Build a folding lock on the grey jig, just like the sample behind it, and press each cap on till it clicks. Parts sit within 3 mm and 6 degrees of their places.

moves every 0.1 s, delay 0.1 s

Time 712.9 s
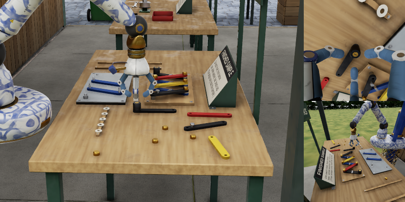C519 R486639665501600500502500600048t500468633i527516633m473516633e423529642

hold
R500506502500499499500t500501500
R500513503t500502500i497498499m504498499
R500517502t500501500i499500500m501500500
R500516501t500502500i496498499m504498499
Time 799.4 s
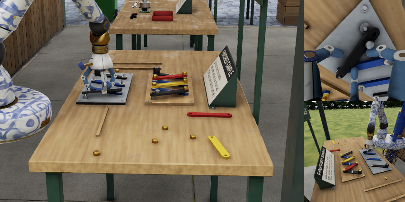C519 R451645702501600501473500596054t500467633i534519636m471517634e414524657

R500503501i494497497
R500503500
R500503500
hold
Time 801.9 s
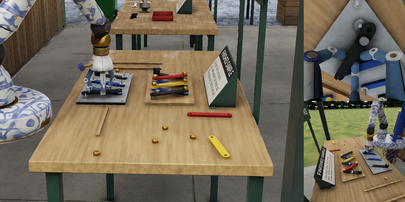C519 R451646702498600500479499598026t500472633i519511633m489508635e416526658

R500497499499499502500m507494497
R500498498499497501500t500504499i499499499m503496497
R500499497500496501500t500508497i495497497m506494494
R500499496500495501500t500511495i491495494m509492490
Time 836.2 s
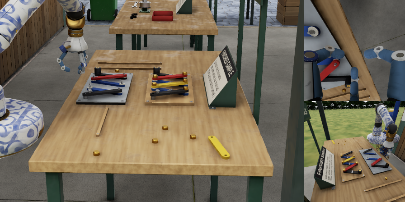C519 R422637740496600503442495581046t500469632i527515633m473516633e410542665

hold
hold
hold
hold
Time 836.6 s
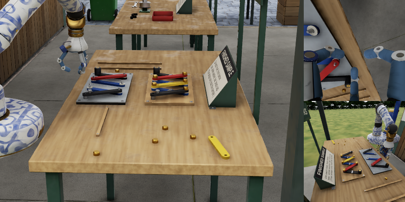C519 R422637740496600503442495582046t500469632i527515633m473516633e410542665

R505495494500501499500t500496504i505503505m495503505
R511491487500502499500t500492510i510506512m490506512
R517490479500503498500t500487513i514508513m486508513
R523492473500504498500t500485510i514508509m486508509
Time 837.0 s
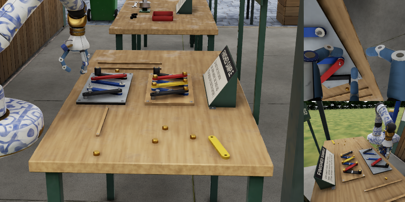C519 R425634736497600503444496583061t500463639i534519640m466520641e410540663

R528493467500505497500t500488505
R532494462500505496500i505503501
R534494460500506496500
R534495459501507496500t500498500
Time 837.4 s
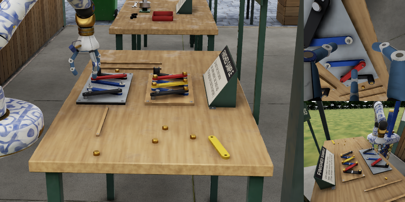C519 R440631720503600504451498587087t500449646i545526646m455526647e412532650

R534497459501507496500
R534497459500507496500
R535497459500507495500
R535497459501507495500
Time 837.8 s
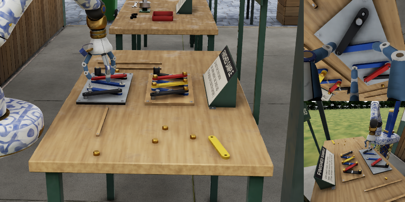C519 R456630703510599505460499592088t500448647i545526646m455526647e413527640

R534498459501508495500
R534499459501508495500
R534499459502508495500
R534499460502508495500
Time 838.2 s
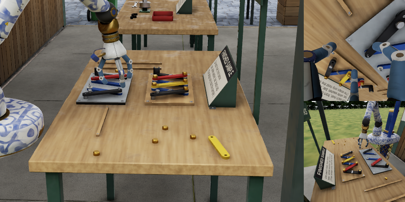C519 R470630688517598506470499595088t500448647i545526646m455526647e414525634

R534499460502508495500
R534500459502508495500
R534500459502508494500
R535500459502508494500
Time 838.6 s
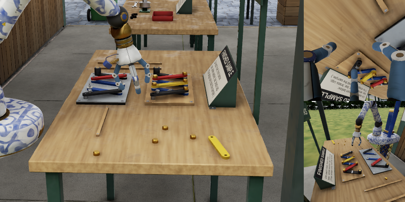C519 R486629671524597507482497598088t500448647i545526646m455526647e416524627

R535500460503508494500
R534500459503508495500
R534501459503508495500
R534501460503508494500
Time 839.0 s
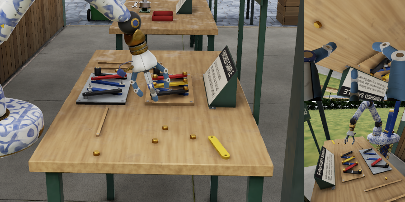C519 R502629653532594508493494600088t500448647i545526646m455526647e420526620

R534501460503508494500
R534502459504507495500
R535502459504507495500
R534502459504507495500
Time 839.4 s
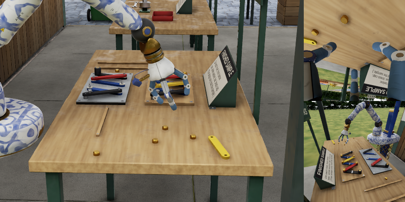C519 R520630634541591510505487599088t500448647i545526646m455526647e427532609

R534503460503507495500
R534503460503507495500
R534504460504506495500
R534504460504506495500
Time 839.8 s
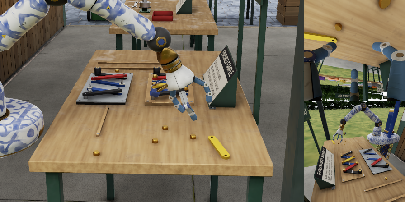C519 R536631617547587510514481597088t500448647i545526646m455526647e434541600

R534505460503506495500
R533506462503505495500
R530506465503505496500
R527507469503504497500
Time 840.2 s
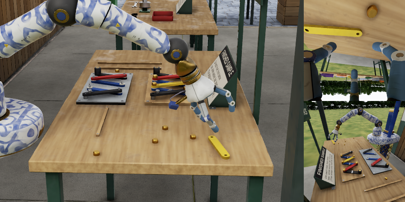C519 R549633603552585511519476595088t500448647i545526646m455526647e440550593

R522507476502503497500
R517508481502503497500
R512507487
R507508492
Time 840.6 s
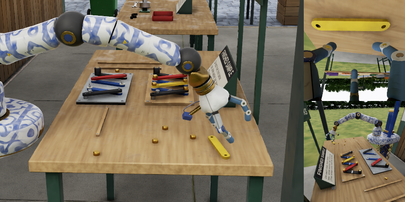C519 R558637593555582511523472593088t500448647i545526646m455526647e445563589

R503505497500501499500
R501501499
hold
hold
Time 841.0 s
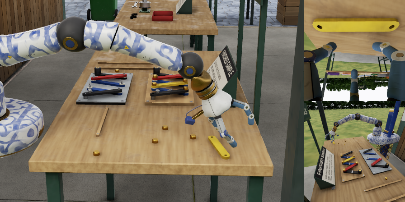C519 R560638591556582511524471593088t500448647i545526646m455526647e446567589

R500507502
R500514503
R500515502
R500512501
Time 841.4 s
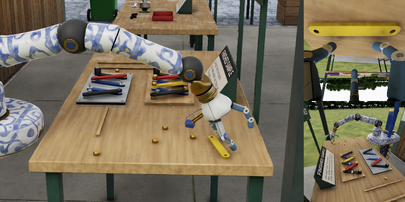C519 R560642592556582511524471593088t500448647i545526646m455526647e446568589

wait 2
Rt500499500
hold
R499502500
R497502500i501499500
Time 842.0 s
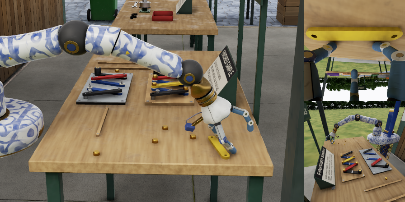C519 R560644592556582511524472593088t500448646i544527646m455526647e447570589

R495502499t500498500i502499500
R493502497
R491502496
R489502495
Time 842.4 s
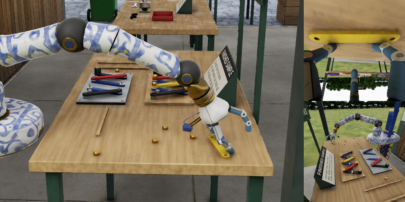C519 R558644592556582511523472593087t500449646i544527646m455526647e446567588

R488502496i503499501
R487502495t500497501
R486502495
R486502495t500496501i504498500
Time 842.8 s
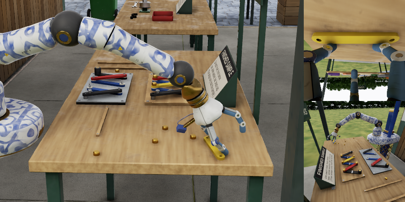C519 R552644589557582511524472593088t500449647i544527647m455526647e442561584

R485503494t500496500
R485503494i504498500
R484503494
R483503493i504498500
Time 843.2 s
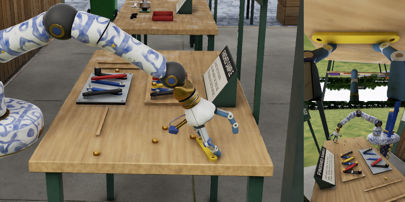C519 R547644587557582511523472593088t500448647i544527647m455526647e440557582

R483503493
R483503493i505497500
R484503494
R486503495
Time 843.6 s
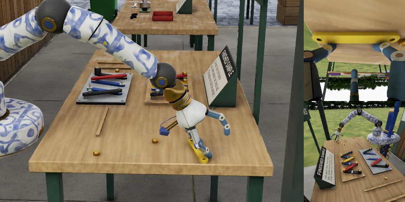C519 R541644584557582511524472593088t500448647i545527647m455526647e436553579

R490503496
R494503497
Ri505498500
Rt500497499i505498499
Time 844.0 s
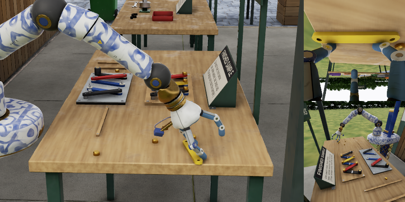C519 R538644583556582511523472593089t500447647i545526647m455526647e433550577

hold
R499502500t500501500i501497500m502499500
R499494500t500508500i494495500m507496499
R499486499t500512496i489494495m510494495
R498484499502504503500t500512495i489495494m510494493
